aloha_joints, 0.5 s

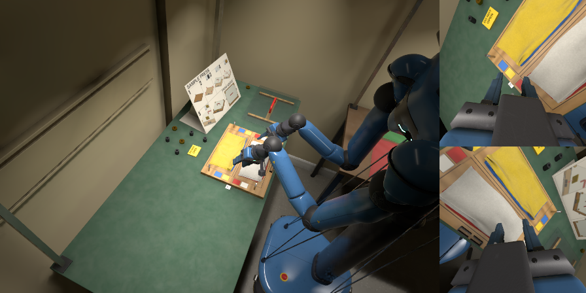R joints -6 -8 131 -1 -92 -56, 467 -181 111, 51 3 -86, 76 -48 44, 42. L joints -33 10 109 -14 -92 -33, 526 -7 109, 51 -3 -86, -76 -49 -43, 42. Torso joints 681. Base. Camera 398 743 1069, 20 -63 -75, -91 -40 9
[-0.574, 0.182, 1.909, -0.252, -1.612, -0.569, 0.45, -0.103, -0.136, 2.282, -0.022, -1.609, -0.980, 0.44, 0.681, 0.000, 0.000, 0.000]

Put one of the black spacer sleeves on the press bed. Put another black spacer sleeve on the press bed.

[-0.395, 0.370, 1.644, -0.126, -1.512, -0.374, 0.45, -0.196, 0.049, 2.098, -0.032, -1.643, -0.561, 0.44, 0.681, 0.000, 0.000, 0.000]
